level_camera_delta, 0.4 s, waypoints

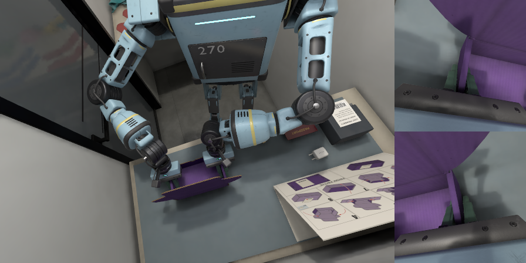R -241 765 76, 14 83 -54, -97 1 -24, 14. L -40 766 132, 12 85 -52, -97 -1 -24, 14. Base. Camera 798, -18 91 38, 98 19 0

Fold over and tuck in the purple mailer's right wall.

R499492499497501499509 L502486499496500498507 B500500500
